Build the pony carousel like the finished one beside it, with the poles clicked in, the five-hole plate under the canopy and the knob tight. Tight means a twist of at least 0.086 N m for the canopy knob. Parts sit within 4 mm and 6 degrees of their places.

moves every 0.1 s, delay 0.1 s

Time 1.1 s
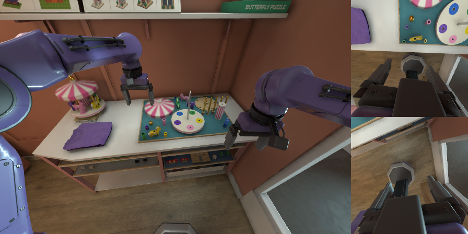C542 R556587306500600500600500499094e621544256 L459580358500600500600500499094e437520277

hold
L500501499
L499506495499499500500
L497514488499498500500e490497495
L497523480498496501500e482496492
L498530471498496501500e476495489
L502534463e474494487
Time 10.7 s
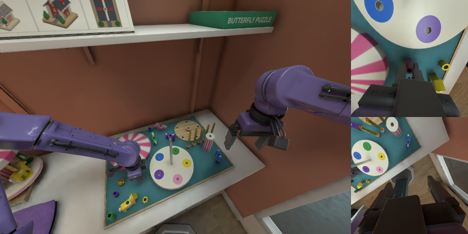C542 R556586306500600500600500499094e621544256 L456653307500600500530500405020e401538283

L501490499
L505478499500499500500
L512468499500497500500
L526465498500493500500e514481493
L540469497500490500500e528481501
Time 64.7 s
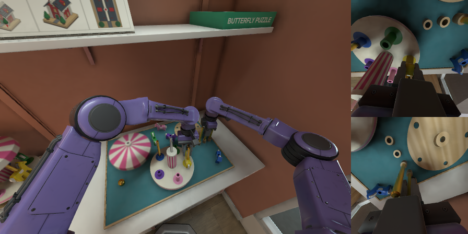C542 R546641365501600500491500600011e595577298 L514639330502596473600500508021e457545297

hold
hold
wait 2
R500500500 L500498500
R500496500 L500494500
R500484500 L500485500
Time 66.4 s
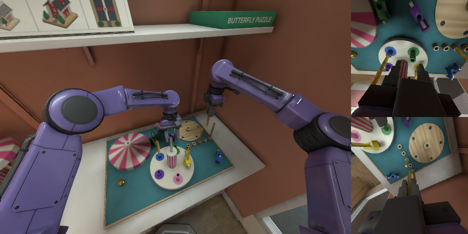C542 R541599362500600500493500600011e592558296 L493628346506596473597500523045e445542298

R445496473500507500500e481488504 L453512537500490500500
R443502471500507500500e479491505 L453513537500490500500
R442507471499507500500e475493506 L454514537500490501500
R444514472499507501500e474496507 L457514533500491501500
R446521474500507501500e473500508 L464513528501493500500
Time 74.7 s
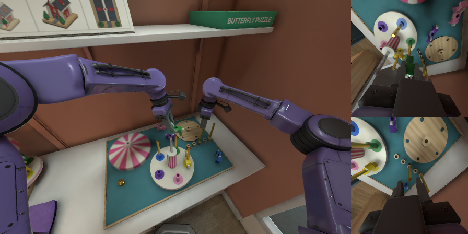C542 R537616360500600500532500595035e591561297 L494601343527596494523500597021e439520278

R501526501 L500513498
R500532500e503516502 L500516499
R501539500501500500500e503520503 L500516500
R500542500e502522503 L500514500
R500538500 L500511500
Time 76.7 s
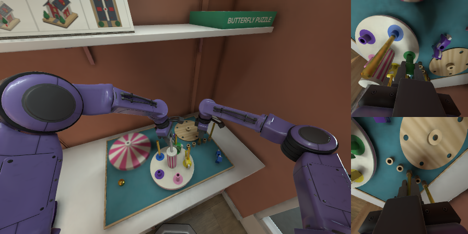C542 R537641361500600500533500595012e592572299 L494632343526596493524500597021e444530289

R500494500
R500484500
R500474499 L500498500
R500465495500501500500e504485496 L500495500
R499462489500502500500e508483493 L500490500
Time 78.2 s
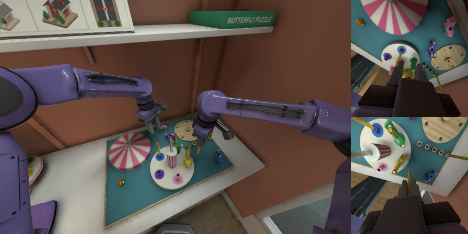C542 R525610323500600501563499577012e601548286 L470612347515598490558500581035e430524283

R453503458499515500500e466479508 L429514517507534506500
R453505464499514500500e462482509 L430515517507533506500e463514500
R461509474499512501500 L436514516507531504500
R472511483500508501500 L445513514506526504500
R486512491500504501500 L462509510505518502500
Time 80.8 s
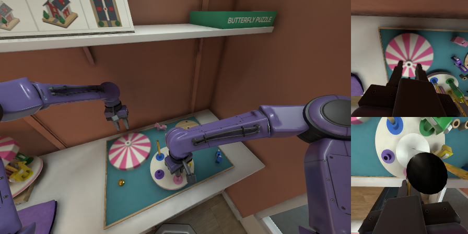C542 R502631303500600500582500558012e580546295 L428620357499600499597501525035e408533283

R500512500
R500511500
R500510500
R500511500
R500513501
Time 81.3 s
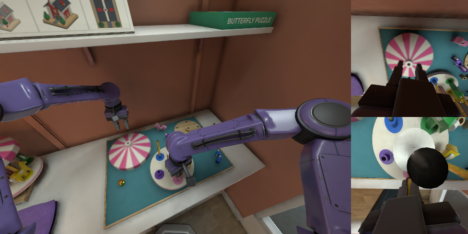C542 R502635304500600500582500558012e580549297 L428620358499600500597501525035e408533283

R500514501499500500500
R501513501499500500500 L500501502
R501508500
R501502500
R501499500
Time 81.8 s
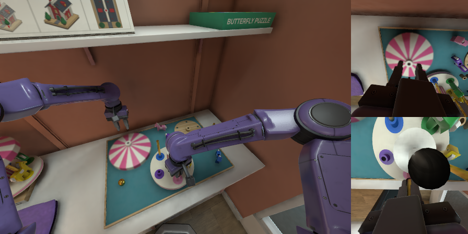C542 R502636304499600501582500557012e580549298 L428620358499600500597501525035e408533284

R501496500
hold
hold
hold
R500497499
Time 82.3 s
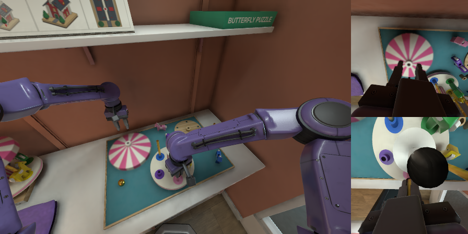C542 R502635303500600500582500558012e580548296 L428620357499600499597501525035e409533283

hold
R500497499500500500514
R500499499
R501501499
hold
hold
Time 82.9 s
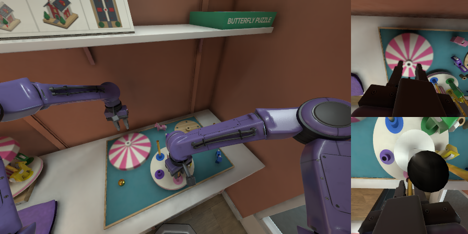C542 R502635304500600500582500558026e580548297 L428620358499600499597501525035e408533283

R500497500 L500500500
R500490500e502498498
R500475500e505491494
R500462500e506485490
R500451500e506479486
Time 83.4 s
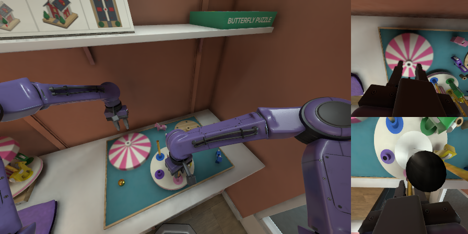C542 R502631303500600500582500557026e581547296 L428620357499600499597501525035e409533283

R501449501e506479484
R505457506500501500500e508484486
R511471514500503500500e511492490
R522485527500505500500e516501494
R532495538499507499510e520507495
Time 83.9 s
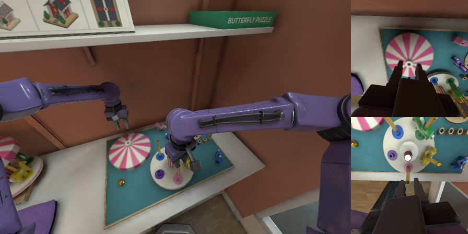C542 R504611306499600500583500556026e585539290 L428620358499600499597501525035e409533283

R538499545499509499500e522511496
R541501548500509500500
R541500549501509500500
R541500549501509500500
R541500549500510499500e510511501
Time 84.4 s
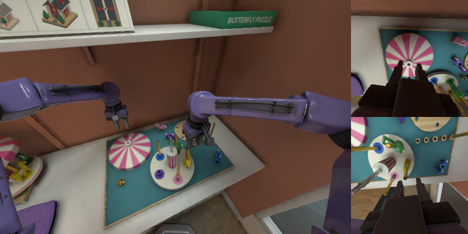C542 R520610325499600500589501545036e595543287 L428620357499600499597501525035e408533283

R541501550500510499500e507513503
R541503550501509499500e504513505
R541504550501509499500e501513506
R540507549501509500500
R540511548501509500500
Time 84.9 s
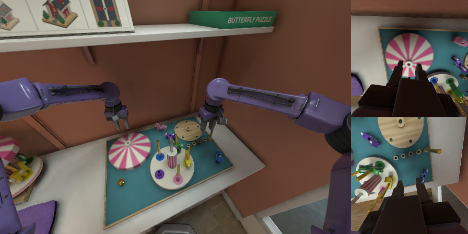C542 R539610348500600500595500531036e598548289 L428620357499600499597501525035e408533283

R535513543501508500500
R529512536501507499500
R518508524
R509504513501502499500
hold
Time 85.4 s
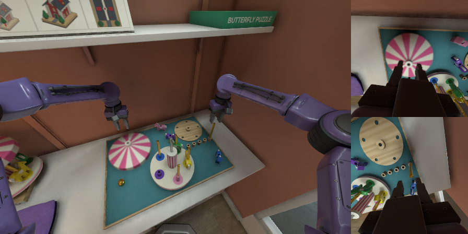C542 R554615367500600499598500520036e594554293 L428620357499600499597501525035e408533282

R500500501
hold
hold
R500507502500500501500
R501515503e502510503
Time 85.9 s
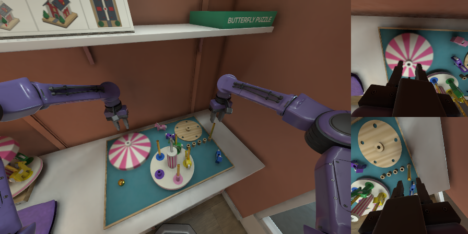C542 R555616368500600500598500519036e594554294 L428620357499600499597501525035e408533283

R501526502e502515505
R501533501e502516505
R500540500e502517504
R500542500e501517504
R500538499e500515504
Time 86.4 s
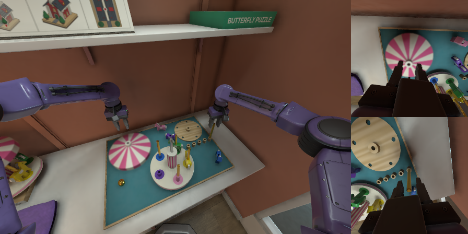C542 R555630369499600500598501519036e594560295 L428620357499600499597501525035e408533283

R500531500e499514504
R500520500
R500512500
R500505500
hold
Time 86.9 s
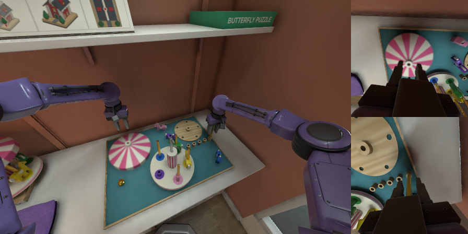C542 R555641369500600500598500519036e594566297 L428620357499600499597501525035e408533283

hold
R500500500500500500471
hold
hold
hold
hold
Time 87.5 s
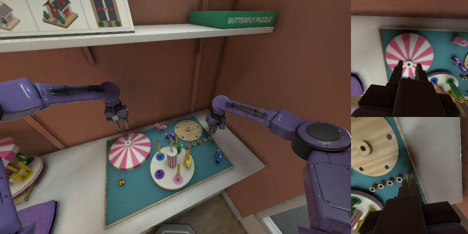C542 R555641369499600500598501519012e594566297 L428620357499600499597501525035e409533283

R501498500
R501495500
R500488500
R500481500
R500475500
R497472500
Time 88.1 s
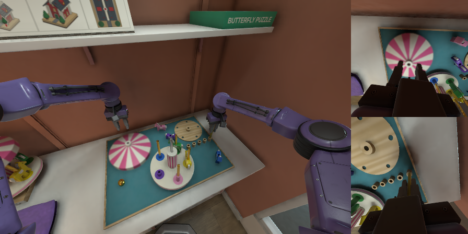C542 R555636369499600500598501519012e594564297 L428620357499600499597501525035e408533283

R486471500500501500500e492487501
R471471501500503500500e483488505
R455472501500505500500e473488509
R445472500500506500500e466487510
R441473496500506500500e463486509
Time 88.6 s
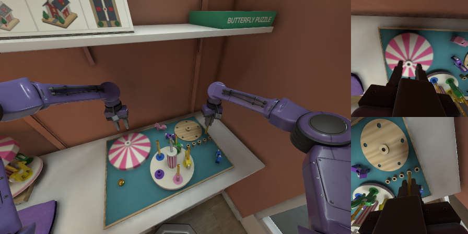C542 R543623369499600500599501515012e589558297 L428620357499600499597501525035e408533283

R441473492500506500500e464486506
R442472487500506500500e465484503
R443472484500507500500e465484501
R446471479500507500500e469482497
R448472475500507500500e472482495
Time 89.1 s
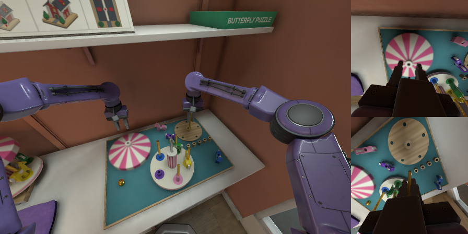C542 R517611364500600500600500505012e572551300 L428620357499600499597501525035e408533283

R452476470500507501500
R455481465500507501500
R459489460500507500500
R463495457500507500500e488483490
R466499452499507500500e492484490
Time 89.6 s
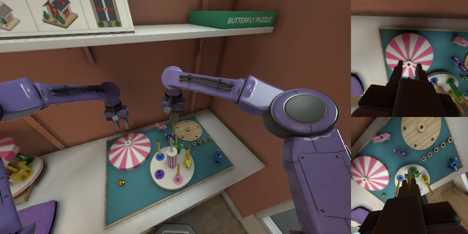C542 R495602348500600501600500493012e561542296 L428620357499600499597501525035e408533283

R469502448499507501500e495484489
R474507444499506500500e496483488
R478514442500506500500e496484489
R482520443500506500500e496487490
R485525446499506501500e495490492
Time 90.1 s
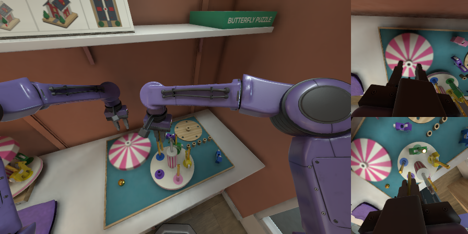C542 R483605324500600501598500483012e558535291 L428620357499600499597501525035e409533283

R490529459499504501500e494496496
R495530474e494501501
R498529488500501500500e494506505
R500525495
R500518499
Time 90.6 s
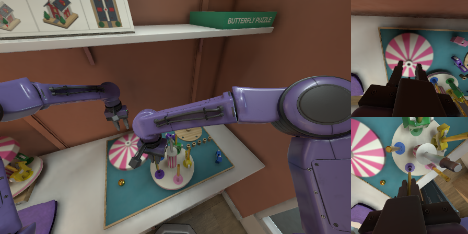C542 R479618309500600500597500478012e556533290 L428620357499600499597501525035e409533283

R500510500
R500504500
hold
hold
hold
R502504501
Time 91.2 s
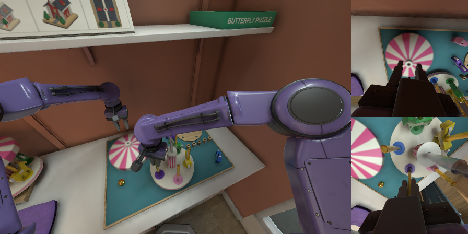C542 R479622309500600500597500478012e555534291 L428620357499600499597501525035e409533283

R503508501
R503510501
R501510500
R500510500
R500511500
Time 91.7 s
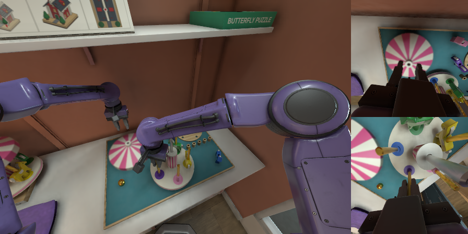C542 R480626309500600500597500478012e554535291 L428620357499600499597501525035e408533283

R500513500
R500515500e498508505
R500514500
R500512500
R500511500
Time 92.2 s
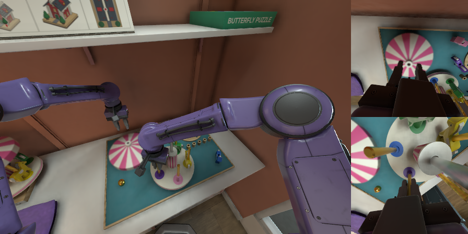C542 R480632310500600500597500478012e553538293 L428620357499600499597501525035e408533283

R500511499
R500511500
R500510500
R500512500
R500514500
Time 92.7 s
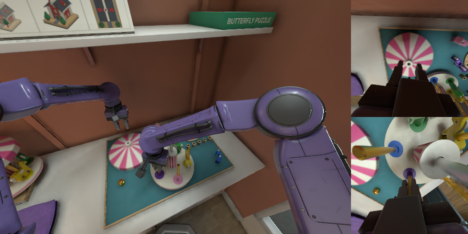C542 R480635310499600501597501478012e552540294 L428620358499600500597501525035e408533283

R500514500
R501513500
R501508500
R501502500
R501499500e504501501
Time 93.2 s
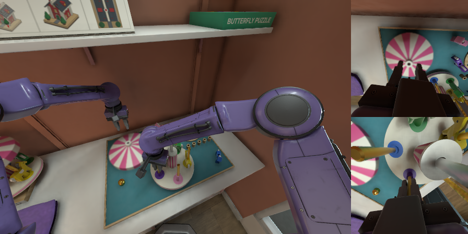C542 R480636310500600501597500477012e551540294 L428620358499600500597501525035e409533283

R500496500
hold
hold
hold
hold
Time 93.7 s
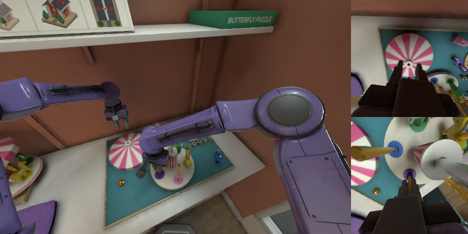C542 R480635309500600500597500478012e552540294 L428620357499600499597501525035e408533283

hold
R500498499500500500514
R500499499
R501500499
L501500500
L504500501500503500500
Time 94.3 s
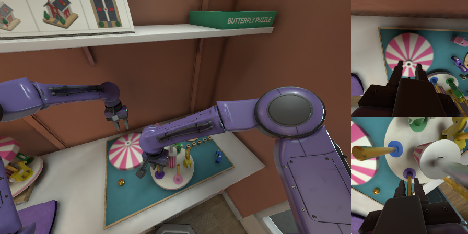C542 R480635310500600500597501478026e552540294 L428620358499600499597501525035e409533283

R500500500 L509500501500509500500
R500497500 L522500502500521500500
R500491500 L536501503499533500510e506509511
R500477500 L548503504498544500500
R501463500 L553507505497550500500
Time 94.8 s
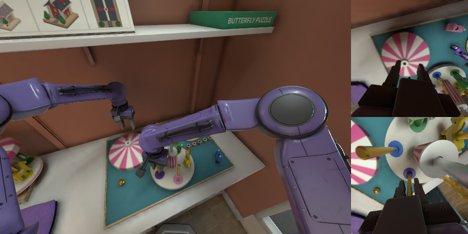C542 R480633310500600500597500478026e553539294 L437620359499600499600501495045e410534285

R501452500e512482488 L555511505498553500500
R501449500e513483488 L556515505498554501500
R505457499e514486490 L556517505499554501500
R512469497 L556518505499553501500
R528484495 L556518506499553501500
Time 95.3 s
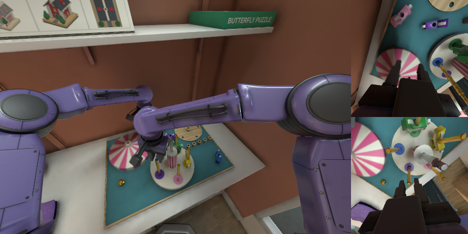C542 R481613310499600501597501478026e558532289 L462626361496600497562500421045e420543295

R543493493500501500520e540492490 L556517506499553501500e533527518
R555499493e551495489 L556517506500553502500e535529516
R561500495e555499487 L555517506500552502500e535530512
R562500499e555502484 L550517506501547501500
R561501503499501499500e554507482 L541515505501539501500
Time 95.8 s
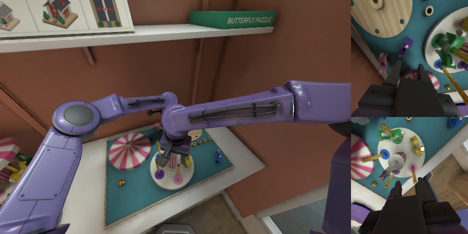C542 R502610307499600501597501477046e576528284 L488634364492600500482499402045e436555303

R560501507e551511481 L526511504501526500500
R559502511e548514481 L513506502501513500500
R558508515e544518483 L504502501501504500500
R556516519e539522486 L500501501501501500500
R553528521500501499500e533526491
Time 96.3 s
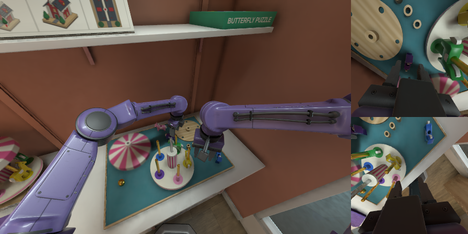C542 R529611312499600500597501476046e600533275 L497638365492600504453500412045e444562305

R549535523e527527495
R545541524e522528499 L500500500
R542542525500501499500e517528502
R538543525e512527505
R533540523e508523506
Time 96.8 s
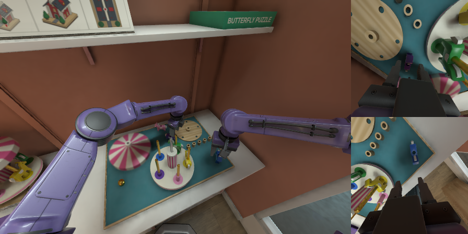C542 R550628323499600500597501475046e613546273 L497638365492600504453500412045e444562305

R522531517e504516505
R512519510e502510504
R504509503
hold
hold
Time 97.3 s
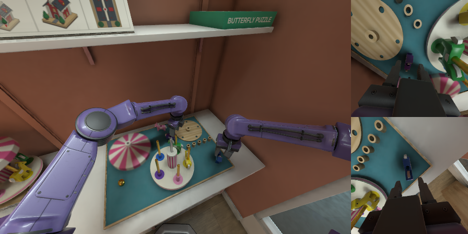C542 R558638328500600500597500474046e615553275 L497638365492600504453500412045e444562305

hold
hold
L500505500
L499511500
L499519500500501500500
L500523500
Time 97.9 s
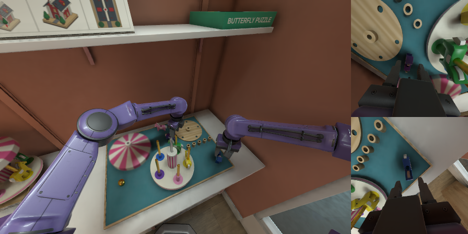C542 R558639328500600500597500474046e615553275 L497641365492600504453500412045e445563305

R500500501 L500523500
L500520500
L500514499
L500509500
hold
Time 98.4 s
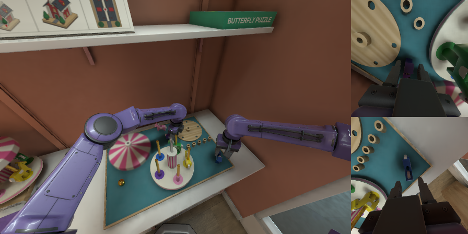C542 R558639328500600500597500474046e615553275 L497650365492600504452500412045e446568306

hold
hold
L500500499500500500468
hold
L500500500
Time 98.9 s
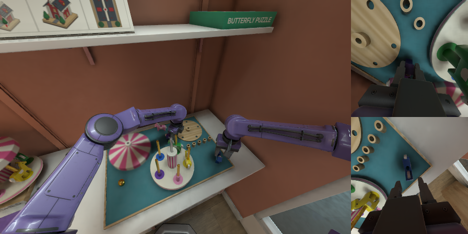C542 R558639328500600500597500474046e615553275 L497651365492600504452500412021e446568306

hold
L500498500
L500495500
L500484500
L500470500
L500456500
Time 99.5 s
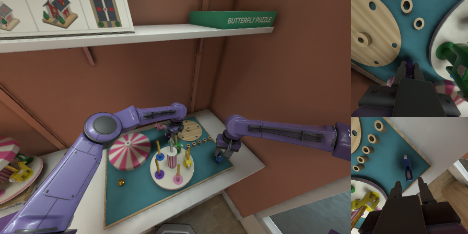C542 R558639328500600500597500474046e615553275 L497647365492600504452500412021e446567306

L500448499e494477495
L496443496
L490443490499502500500
L483445482499504500500
L478449473499505500500
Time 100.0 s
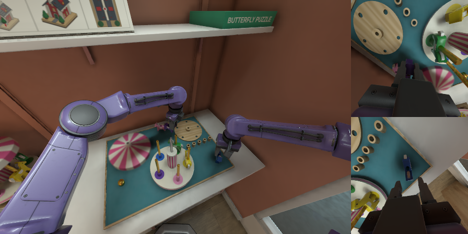C542 R558638328500600500597500474046e615553275 L495623363492600505451500413021e441555303

L475453466499506500500e459467482
L474456461499507500500
L476462457499508500500
L478469452499509501500
L482480447499510501500
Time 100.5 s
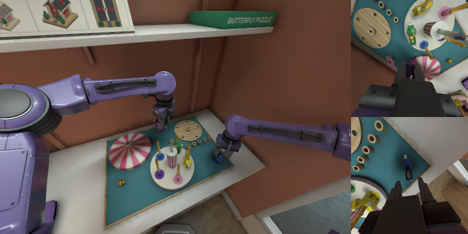C542 R558638328500600500597500474046e616553275 L484603347493600506442501418021e424539294

L486489444499510501500e466487476
L492497442499510500500e471492479
L498500441499510500500e477493481
L504501441499510500500e485492484
L509502442499510500500e493492487
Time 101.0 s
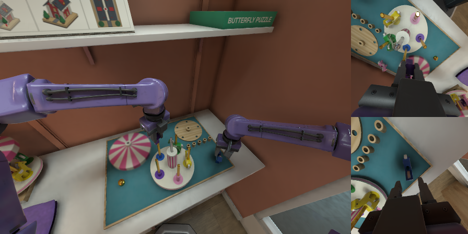C542 R558638328500600500597500474046e616553275 L480598321494600507430501429021e409533283

L511504451499508500500e498493492
L509506466499505500500
L506506481499503500500
L503506492
R500500500 L501505497
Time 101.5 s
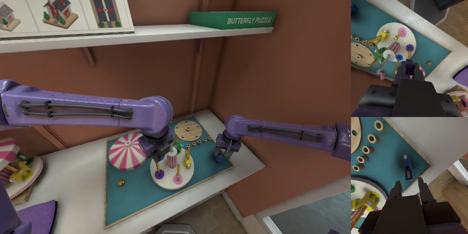C542 R558639328500600500597500474046e615553275 L484600304494600507423500436021e407530279

hold
hold
L500500500
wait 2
R500506500500499500500 L500504499500499500500
R500512501 L500509499
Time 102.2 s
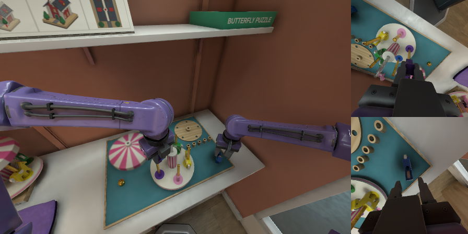C542 R558639328500600500597500475046e615553275 L484602304494600507423500436021e408530280

R500517501 L500514499
R500518501 L500517500500499500500
R500515500 L500516500
R500510499500499500468 L500514499
L500513499
